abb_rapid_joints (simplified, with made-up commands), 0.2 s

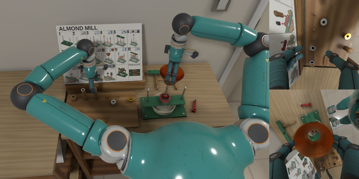R joints 143 51 -71 101 122 -101 -74, 403 -26 275, 0 -1 -100, -94 34 0, 102, tips 0 -62 146, 12 57 147, -12 57 147. L joints 129 93 -94 108 -73 87 -140, 482 333 129, 0 0 -100, -100 0 0, 63, tips 0 41 145, 12 -39 147, -12 -39 146. Torso joints 368. Base. Camera -191 207 890, 63 -8 -77, -9 -100 2
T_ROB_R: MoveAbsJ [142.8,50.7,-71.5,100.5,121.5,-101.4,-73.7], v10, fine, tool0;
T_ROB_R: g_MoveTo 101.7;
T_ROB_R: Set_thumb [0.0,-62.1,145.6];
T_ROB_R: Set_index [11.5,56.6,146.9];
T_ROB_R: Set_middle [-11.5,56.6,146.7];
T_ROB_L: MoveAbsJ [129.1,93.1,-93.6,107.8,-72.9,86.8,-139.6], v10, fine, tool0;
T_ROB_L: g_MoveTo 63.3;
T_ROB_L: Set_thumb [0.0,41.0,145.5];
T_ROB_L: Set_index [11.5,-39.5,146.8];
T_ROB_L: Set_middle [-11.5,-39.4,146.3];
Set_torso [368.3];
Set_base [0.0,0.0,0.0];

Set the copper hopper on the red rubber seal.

T_ROB_R: MoveAbsJ [140.1,50.6,-72.9,104.3,118.8,-97.4,-72.2], v200, fine, tool0;
T_ROB_R: g_MoveTo 87.0;
T_ROB_R: Set_thumb [0.0,-42.9,147.7];
T_ROB_R: Set_index [11.5,42.0,147.8];
T_ROB_R: Set_middle [-11.5,42.0,147.7];
T_ROB_L: MoveAbsJ [129.1,93.1,-93.5,107.8,-72.8,86.9,-139.6], v10, fine, tool0;
T_ROB_L: g_MoveTo 63.8;
T_ROB_L: Set_thumb [0.0,41.0,145.8];
T_ROB_L: Set_index [11.5,-39.8,146.8];
T_ROB_L: Set_middle [-11.5,-40.5,146.3];
Set_base [0.1,-0.1,0.0];
